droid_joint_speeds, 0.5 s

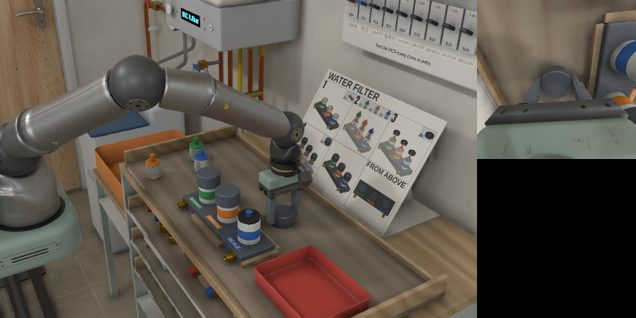R joints 57 56 49 86 -46 59 -87, 565 -270 34, 0 0 -100, -100 0 0, 57. Torso joints 524. Camera -64 -1145 752, 44 76 -47, 86 -50 0

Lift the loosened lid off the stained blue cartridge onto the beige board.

[0.00, 0.00, 0.00, 0.00, 0.00, -0.01, 0.00, 0.33, 0.000]
